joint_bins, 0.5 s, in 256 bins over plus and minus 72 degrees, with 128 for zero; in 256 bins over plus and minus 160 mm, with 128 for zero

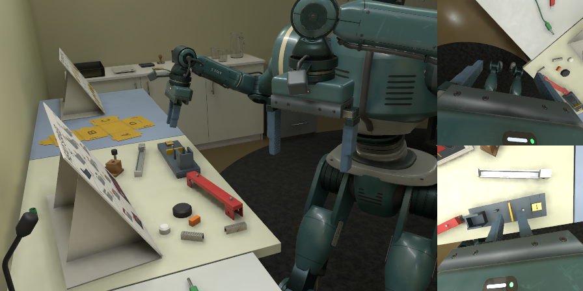R joints -51 39 81 119 -112 103 5, 159 -596 129, 23 -14 -96, -50 -86 1, 28. L joints 107 16 -87 82 -75 100 -112, 470 27 275, 0 0 -100, 0 -100 0, 110. Torso joints 364. Base. Camera 1001 281 524, -72 -59 -37, -62 78 -4

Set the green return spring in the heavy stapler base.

128 128 128 128 128 128 128 66 128 128 128 128 128 128 128 255 128 111 87 134
